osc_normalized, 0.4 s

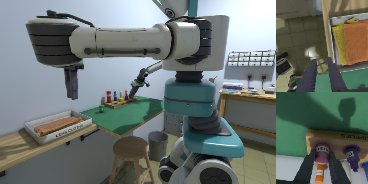R 497 -471 51, 53 -22 -82, 37 93 0, 32. L 514 193 202, 7 -2 -100, 94 -32 7, 25. Base. Camera 71 628 336, 31 -93 -21, -95 -31 -1

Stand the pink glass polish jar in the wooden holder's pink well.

[0.000, 0.000, -0.020, 0.000, 0.000, 0.000, 0.14, 0.000, 0.000, 0.000, 0.000, 0.000, 0.000, 0.60, 0.000, 0.000, 0.000]
